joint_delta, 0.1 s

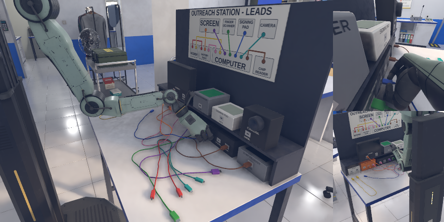R joints 13 13 83 -32 -61 95, 680 -224 33, 54 3 -84, 1 -100 -3, 1, tips 19 41 128, 25 67 131, 8 55 75, -14 52 67. Torso joints 691. Camera 172 -937 566, 35 84 -42, 92 -39 -1

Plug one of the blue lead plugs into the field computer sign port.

R499501498499500501499t505522489i505478485m500500500r500500500
